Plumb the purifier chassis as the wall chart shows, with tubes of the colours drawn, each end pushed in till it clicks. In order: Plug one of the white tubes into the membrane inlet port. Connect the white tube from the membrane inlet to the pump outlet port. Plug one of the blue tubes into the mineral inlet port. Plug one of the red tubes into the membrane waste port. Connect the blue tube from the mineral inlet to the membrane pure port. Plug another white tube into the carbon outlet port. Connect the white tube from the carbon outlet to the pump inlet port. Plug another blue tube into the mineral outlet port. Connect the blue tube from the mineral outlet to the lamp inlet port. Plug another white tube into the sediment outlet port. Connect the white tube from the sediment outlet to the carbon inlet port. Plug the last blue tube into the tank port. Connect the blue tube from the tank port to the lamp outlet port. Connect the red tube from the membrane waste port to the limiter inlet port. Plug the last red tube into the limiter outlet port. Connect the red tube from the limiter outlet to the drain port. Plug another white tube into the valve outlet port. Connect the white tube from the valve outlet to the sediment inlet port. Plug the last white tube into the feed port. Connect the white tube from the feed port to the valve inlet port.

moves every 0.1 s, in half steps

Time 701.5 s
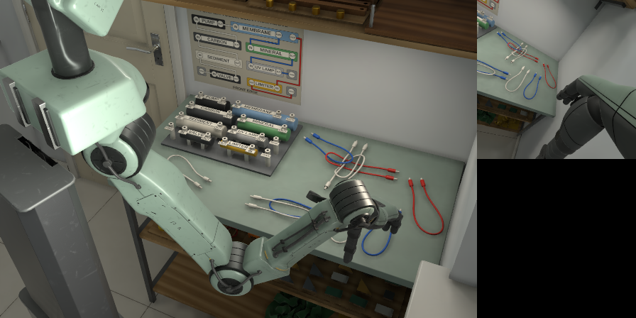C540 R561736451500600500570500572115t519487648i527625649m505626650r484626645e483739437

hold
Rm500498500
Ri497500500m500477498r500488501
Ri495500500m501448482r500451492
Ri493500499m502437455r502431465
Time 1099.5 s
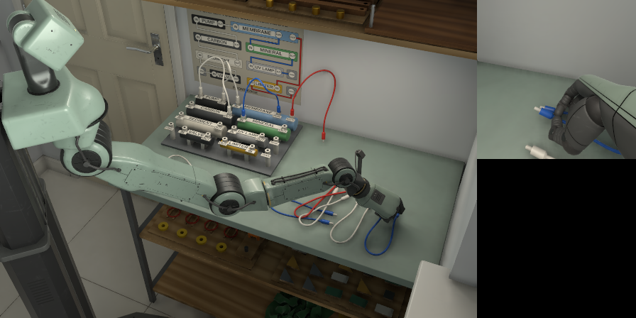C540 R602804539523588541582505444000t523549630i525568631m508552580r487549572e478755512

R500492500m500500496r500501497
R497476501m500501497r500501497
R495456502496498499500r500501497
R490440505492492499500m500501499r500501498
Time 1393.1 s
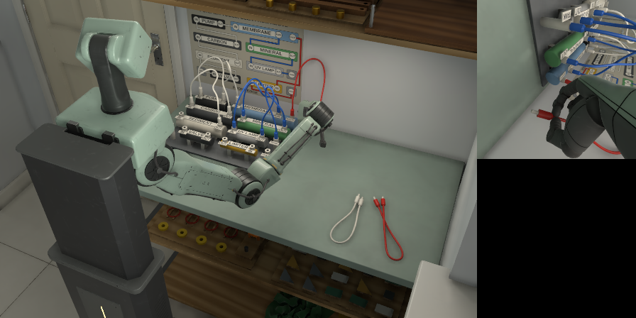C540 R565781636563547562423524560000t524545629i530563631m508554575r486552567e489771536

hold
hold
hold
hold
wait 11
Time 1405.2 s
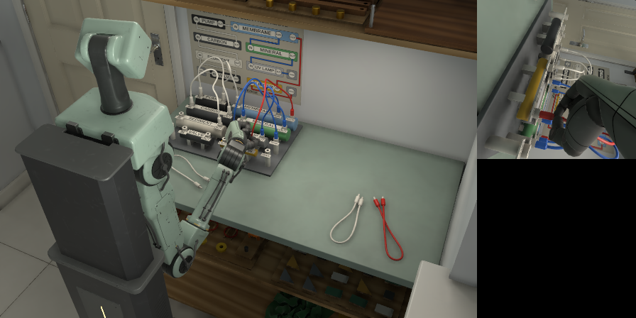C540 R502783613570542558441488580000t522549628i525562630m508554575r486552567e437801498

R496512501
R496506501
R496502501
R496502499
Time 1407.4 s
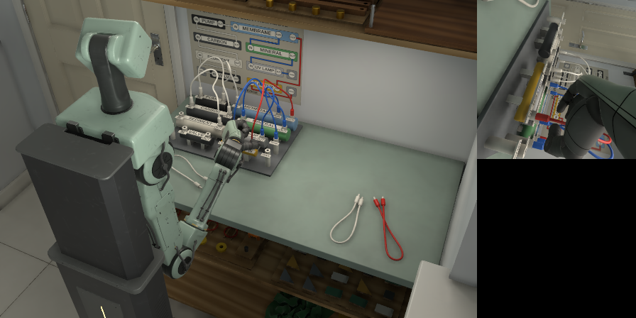C540 R499781610569544557441488580014t522533629i523580631m508552589r486548580e436801497

R489484475499506508500
R496482469499510515500
R504482463497514520500
R517486462498520525500
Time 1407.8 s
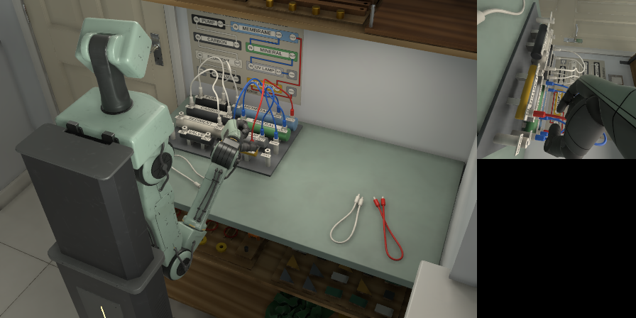C540 R499778603568553551450482585014t522533628i523580631m508552589r486548580e435801496

R528490461497522527500
R539492461499524527500
R545496462498526529500
R548498464498526529500
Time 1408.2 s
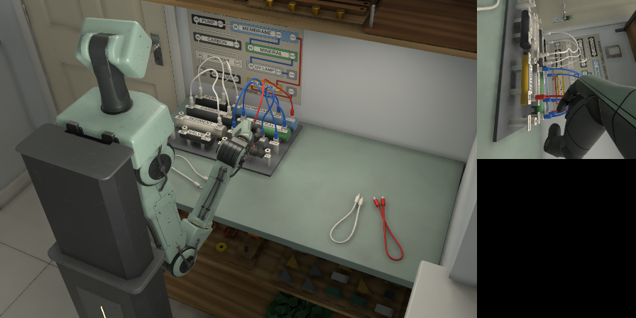C540 R507777594563568538471474592014t522533628i523580631m508552589r486548580e439801498

R552500465499526527500
R556504466501526528500
R558504467502528526500
R559504470502528526500
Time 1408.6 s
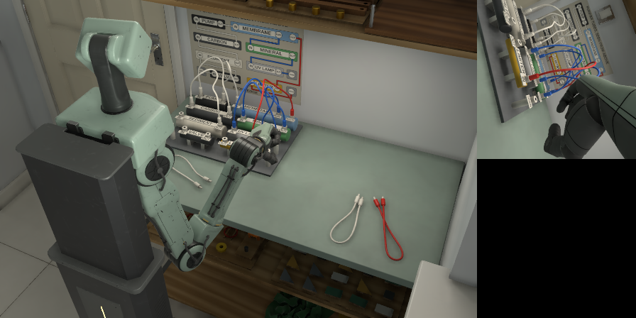C540 R519778585554580528496470595014t522533628i523580631m508552589r486548580e445800502

R559506470502528526500
R561506470502528524500
R561508470504528525500
R562508468504528525500
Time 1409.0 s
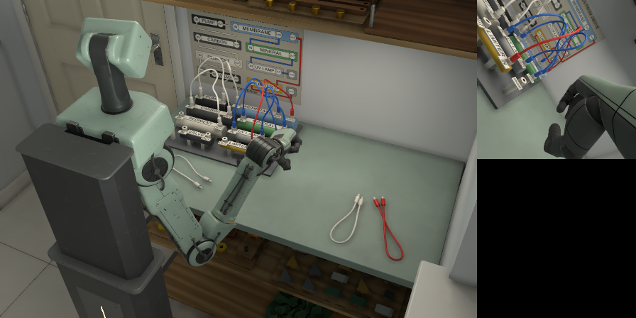C540 R532780578541589520523468592014t522533628i523580631m508552589r486548580e453798505

R564506469505530523500
R563508471505530523500
R563510471505530523500
R563508471506530521500
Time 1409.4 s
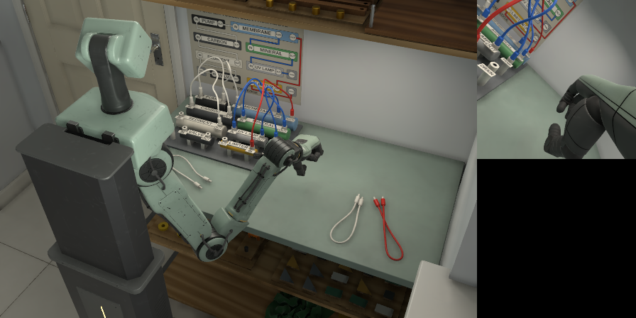C540 R546782571529595516548471583014t522533628i523580631m508552589r486548580e462796507

R561508470506530519500
R562508468508532520500
R563508471508532520500
R563508471506532519500
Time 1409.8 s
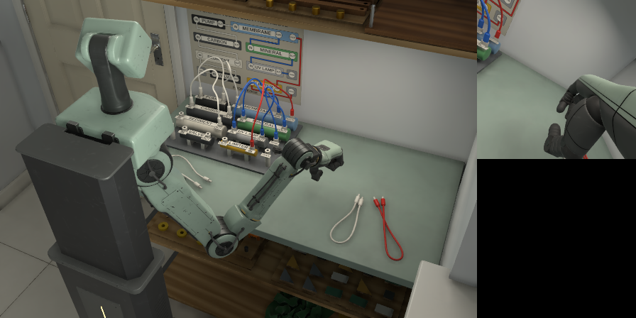C540 R559784565517597516570477567014t522533628i523580631m508552589r486548580e470793507

R561510470506532519500
R561510470509532518500
R561510470509532516500
R559510470507532515500
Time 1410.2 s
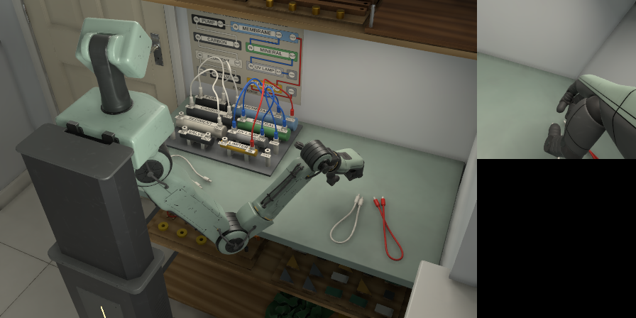C540 R572787558507598520587484546014t522533628i523580631m508552589r486548580e478789507

R560510472507532515500
R560512472509534516500
R558514471510534514500
R558514471508534513500
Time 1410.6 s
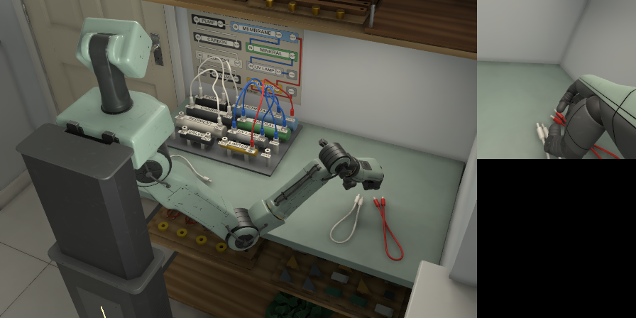C540 R585790552500597526597494522014t522533628i523580631m508552589r486548580e486785507

R558514473508534513500
R556518473509534511500
R553520474509532510500
R548524478508526509500
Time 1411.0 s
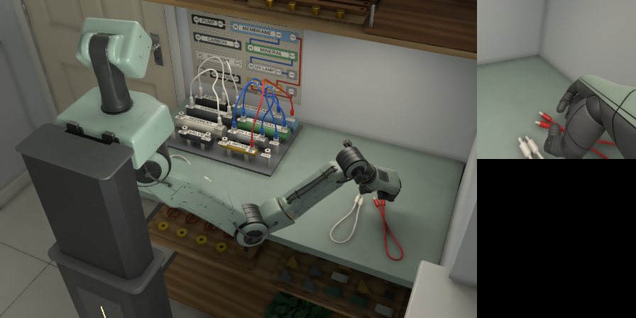C540 R597794547498594533600503498014t522533628i523580631m508552589r486548580e493780506

R541528480504518506500
R530528485502512501500
R520528492
R510524497
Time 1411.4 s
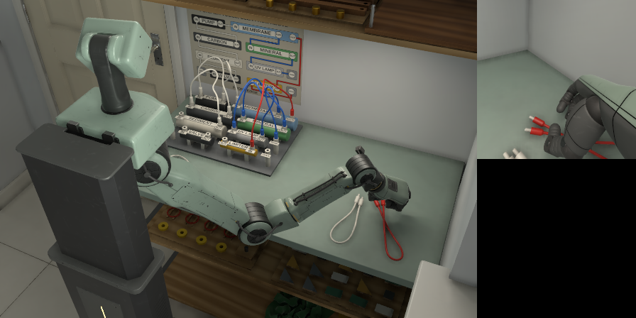C540 R604800544498594535599506490014t522533628i523580631m508552590r486548580e496778506

hold
R497502501500500500500
hold
R500500500
Rt505503501i500503501m500500501
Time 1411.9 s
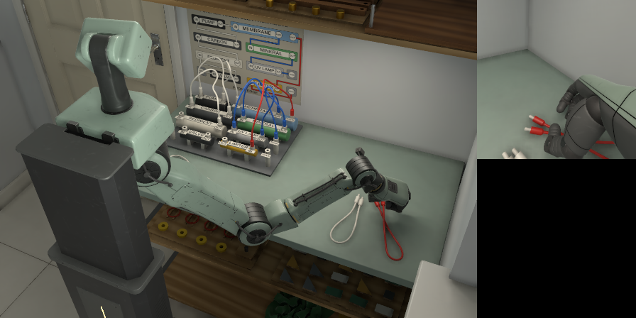C540 R604801544498594535599506490014t522533628i523580631m508552589r486548580e496778505

R500500500t530517503i498518510m499501517r500499508
Rt551538494i502560506m497536554r498510540
Rt551557477i510579487m497598551r494560562
Rt524565463i511558481m499619513r491612534
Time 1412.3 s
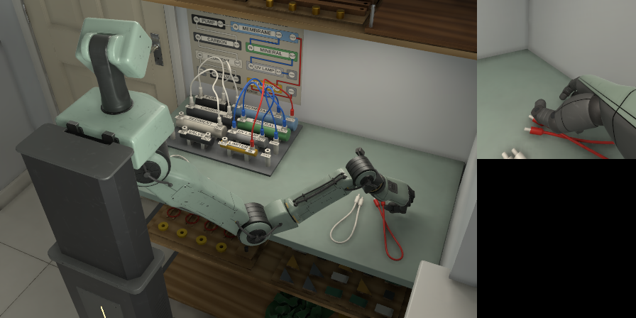C540 R604801544498594535599506490028t575569624i525640637m505593648r484563626e496778505

Rt492555465i509527484m501585480r494609492
Rt484533477i504509492r498562472
Rt493511490i500500501m500506495
Rt498492506i493474520m499474516r500494505
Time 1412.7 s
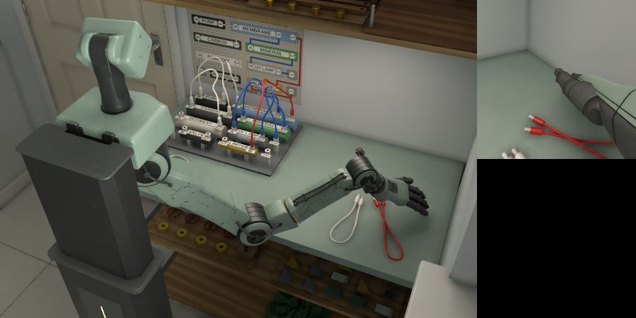C540 R604801544498594535599506490030t571623588i534667621m506677629r478671619e496778505

Rt494473516i489436533m499418518r502446526
Rt481457516i491407523m502387478r506394505
Rt466448503i497424507m503413445r508397457
Rt466457494i500459497m504464449r507441437
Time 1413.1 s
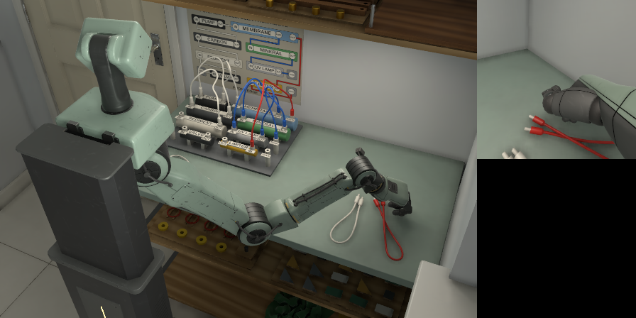C540 R604801544498594535599506490000t551580605i522575653m507559614r484563622e496778505

Rt479475495
Rt491491496i500496499m500499493
Rt496497496i500498500r500499496
R498500506t498498497i500498500
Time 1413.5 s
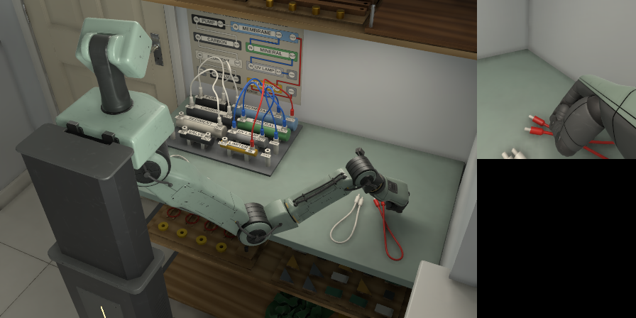C540 R604801544498594535599506490000t529555598i522563651m508552590r487548580e496778505

R495498513t498498498i500497499
R494498523i501495499
R491500531
R491502533
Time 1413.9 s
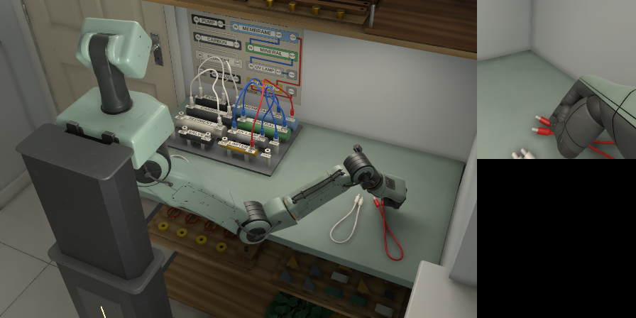C540 R602801548498594535599506490000t528553596i523558649m508552590r487548579e495778507

R490504535
R491508531
R493510525
R495510520
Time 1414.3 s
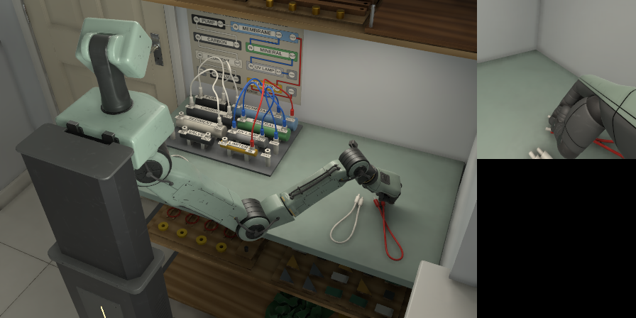C540 R601802555498594535599506490000t527553597i523557649m508552590r487548579e494778510

R498512512
R498510506
hold
hold
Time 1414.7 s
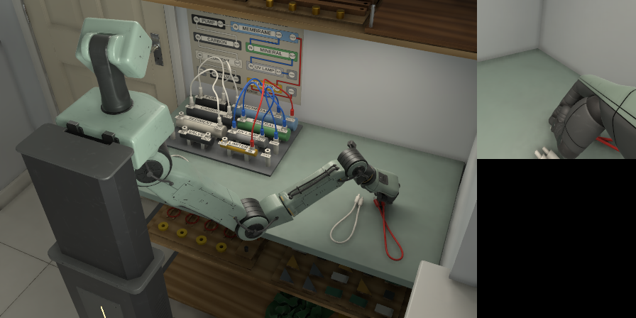C540 R600804557498594535599506490000t527553597i523557649m508552590r487548579e493779511

hold
R506508500
R511516499
R508518501
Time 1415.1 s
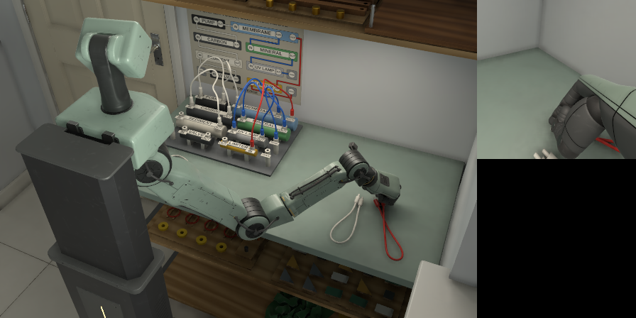C540 R602806557498594535599506491000t527553597i523557649m508552590r487548579e494778511

R504514499
R503510499
R503506499
R510502495
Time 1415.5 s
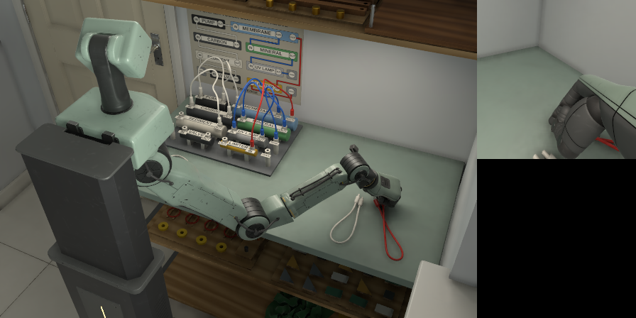C540 R602808557498594535599506491000t527552597i524556649m508552590r487548579e494778511

R520500492
R527500490i499502501
R527500488
R525500489
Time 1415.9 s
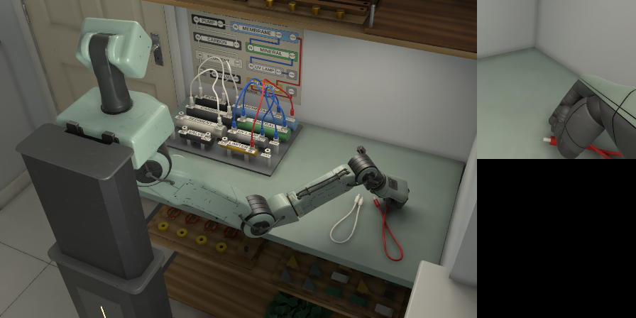C540 R608808554498594535599506491000t527553597i523556648m508552590r487548579e498775510

R522502491i500501500
R517500493i499502501
R511498493
R503492497i499503501
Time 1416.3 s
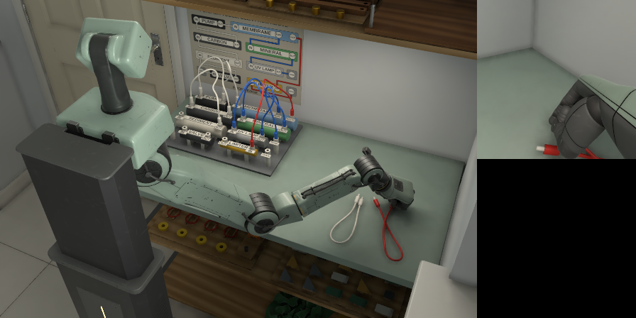C540 R611808553498594535599506491000t527553596i523558649m508552590r487548579e501773510

R496482499i500502501
R488470498i500499500
R477466494
R455468484
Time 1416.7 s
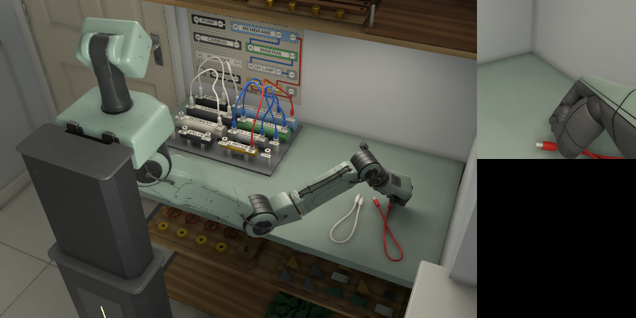C540 R607802552499594535599505490000t527553596i523557649m508552590r487548579e499774510

R433476473
R415488464
R405498461
R407506462
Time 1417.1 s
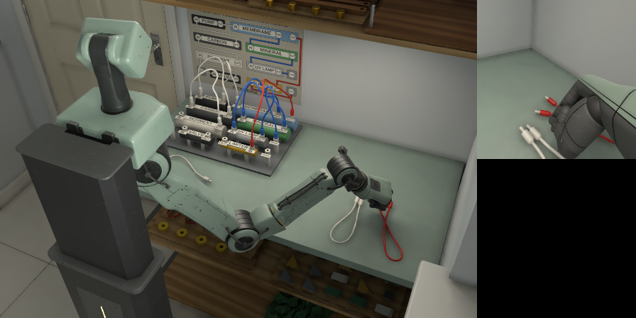C540 R589799544500594535599504490000t527553597i523557649m508552590r487548579e487785505

R416512463
R433520468
R452522475
R475516485
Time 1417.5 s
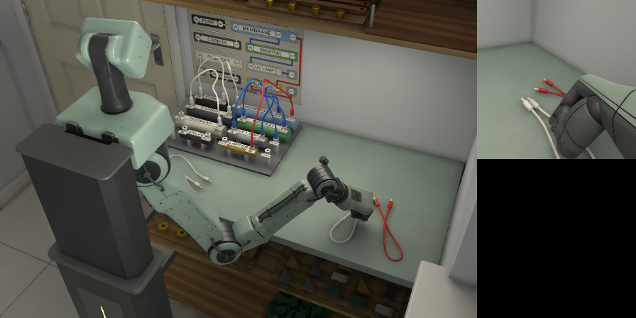C540 R576803537499594535599505490000t527553597i523557649m508552590r487548579e474792501

R493506496
hold
hold
R499512497
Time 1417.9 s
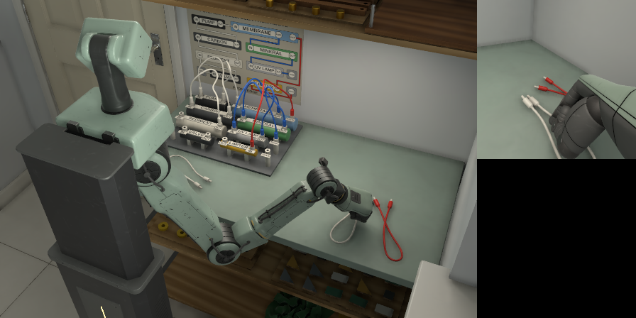C540 R575803537498594535599505490000t527553597i523557649m508552590r487548579e473793500

R499522496
R501524498
R501520503
R499512508
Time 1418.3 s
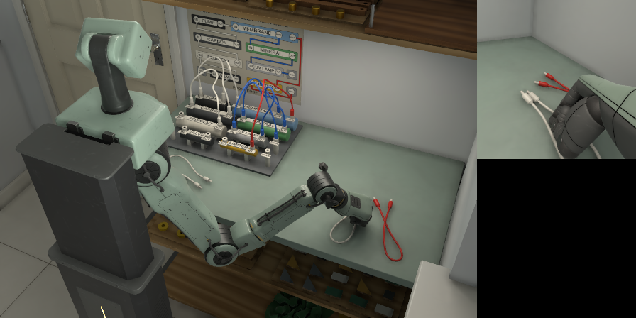C540 R576808537498594535599506490000t527553597i523557649m508552590r487548579e471793500

R499504515
R497502520
R495502526
R490502528i500501500
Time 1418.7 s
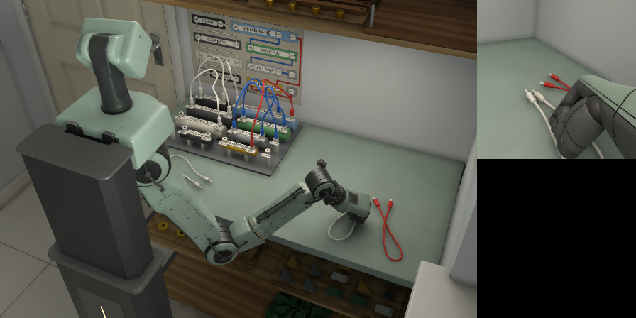C540 R575808542498594535599505490000t527553597i523557649m508552590r487548579e471793501

R484502528
R481502525i500502501
R483500519i499503501
R487500514
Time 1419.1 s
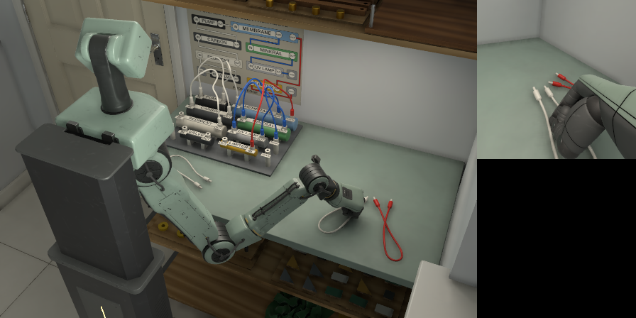C540 R571808547498594535599505490000t527552597i523558649m508552590r487548579e469794503

R491500508
R497492501
R503482497
R515468494i500499500
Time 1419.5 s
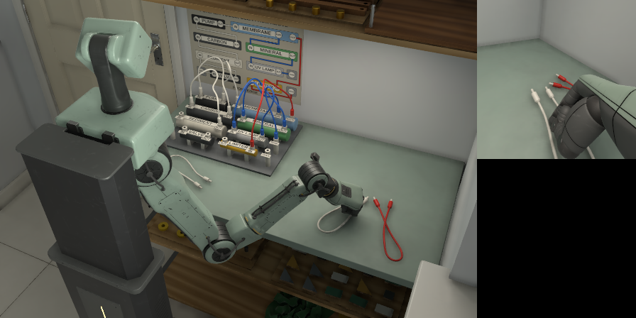C540 R571806547498594535599506490000t527553597i523559649m508552590r487548579e469794503

R529460491
R549464485
R570472482
R581482479
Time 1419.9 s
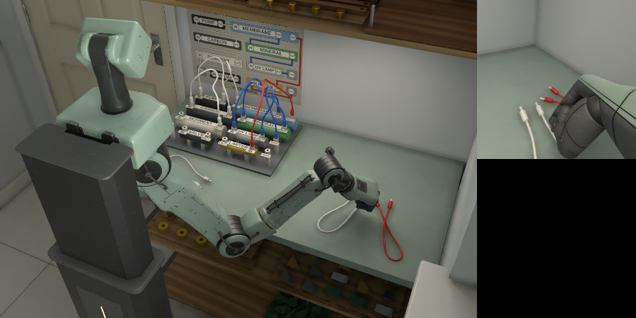C540 R583799544498594535599506491000t527553596i523558649m508552590r487548579e480789504

R587490479
R586496479
R579498480
R561500483
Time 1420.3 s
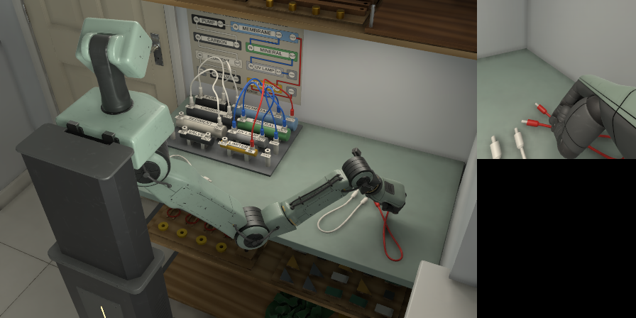C540 R601798539497594535599507491000t527553596i523558649m508552590r487548579e494780503

R544500488
R523500493
hold
R499500502
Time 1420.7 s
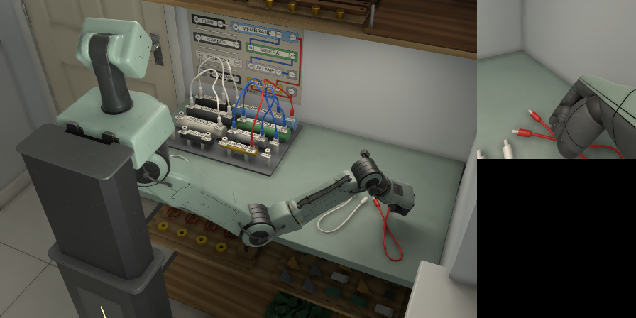C540 R605798538498594535599506491000t527553596i523558649m508552590r487548579e498777503

hold
hold
hold
Rt500501502i500503501
Rt499498521i498520505
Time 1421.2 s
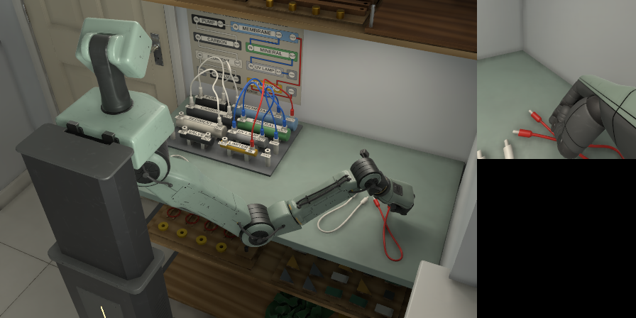C540 R605798538498594535599506490000t527553598i523560650m508552590r487548579e498777503

Rt495478545i496544504
Rt494451547i497555499
Rt494440527i499546495
Rt497459507
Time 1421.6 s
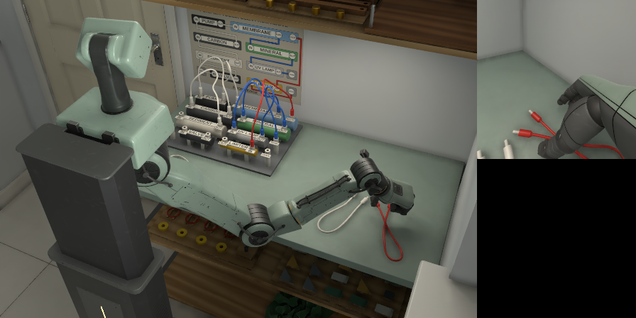C540 R605798538498594535599506490068t520499650i520619650m508552590r487548579e498777503

Rt499481498
Rt500493498
hold
Rt500504500i500496501
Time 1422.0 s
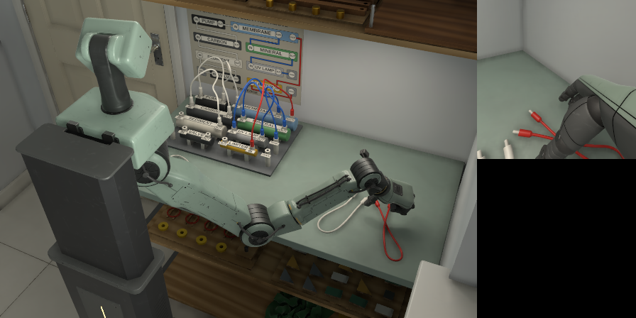C540 R605798538498594535599506490082t520487648i520625649m508552590r487548579e498777503

Rt500509501i500493501
Rt500511501i500491501
Rt499510500i499491500
Rt499510500i499490500
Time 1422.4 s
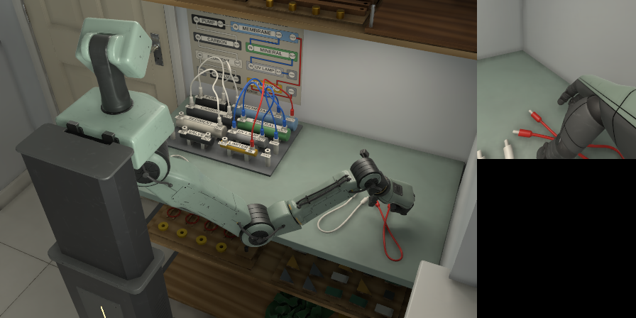C540 R605798538498594535599506490062t520501649i519612650m508552590r487548579e498777503

Rt500510500i500490500
Rt500509498i500490498
Rt500510491i500490492
Rt501511484i501490487
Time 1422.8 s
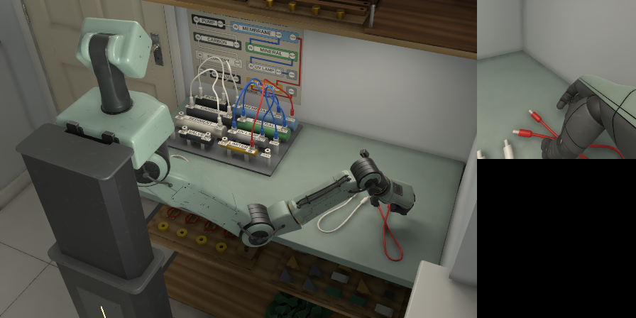C540 R605798538498594535599506490040t520515643i519597644m508552590r487548579e498777503

Rt502509483i502491484
Rt502506489i502492489
Rt501506495i502491494
Rt500508499i501491499
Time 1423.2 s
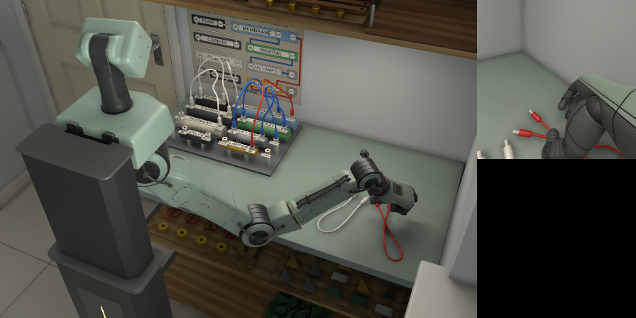C540 R605798538498594535599506490024t522525629i522585630m508552590r487548579e498777503

Rt500509500i500495500
Ri500495500
Rt501501500
Rt501500500i500497500
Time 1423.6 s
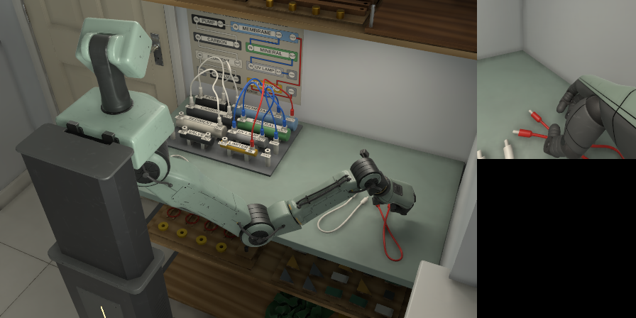C540 R605798538498594535599506490015t522532629i523579630m508552590r487548579e498777503

Rt500501500i500499500
Rt500500499i500498499
Rt500504498i501494498m500500497r500501498
R499500502500502500500t500501500i500499500m500500499r500501500
R499502504500504500500t500504499i500498499m500500499r500500499
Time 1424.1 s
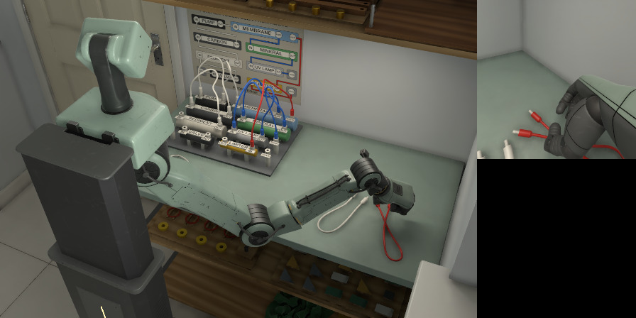C540 R605798538498594535599506490010t523535628i524575629m508552588r487549578e497777503

R499504504500506500500t500500501i500503501m500500502r500500501
R498506506498510499500
R496506507498510499500r500500501
R496508507500510500500
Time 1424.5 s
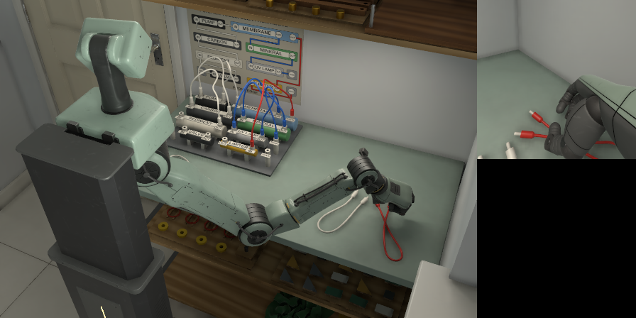C540 R605799539501594534599505484011t523535629i524578630m508552590r487549579e496778505

R498508506500510500500
R498506506498510499500
hold
R499500502500502500500
